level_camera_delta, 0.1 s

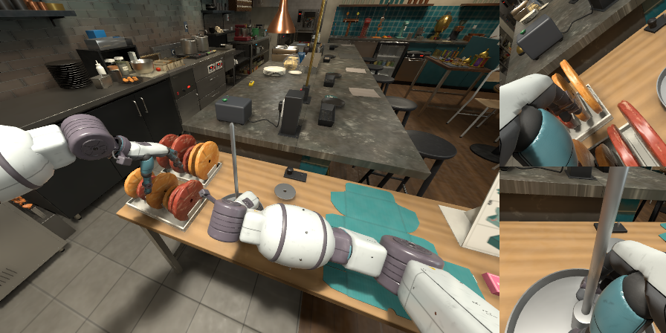R -43 571 394, -28 91 30, 74 0 68, 41, tips 22 27 153, 30 88 155, 5 88 155. L -308 442 453, 0 100 1, -44 1 -90, 119, tips 21 14 152, 30 -130 153, 6 -130 155. Base. Head 6 41. Camera 625, 0 66 75, 100 0 0

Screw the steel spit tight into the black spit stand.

R500501499502480498499t500501500i500499500m500500500 L500500500t500500500i500500500m500500500 B500500500 E501500
